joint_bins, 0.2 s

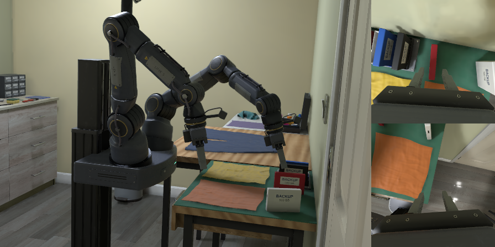R joints 5 4 -14 119 -16 42 -28, 375 -331 952, 20 6 -98, 30 -95 0, 46. L joints -23 62 13 63 -48 59 58, 617 -50 912, 31 3 -95, 11 -99 0, 46. Torso joints 493. Base. Camera 654 -1681 1305, -24 96 -16, 97 25 5

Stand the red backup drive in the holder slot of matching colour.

128 128 128 128 128 128 128 107 130 134 127 123 127 124 126 107 128 128 128 128
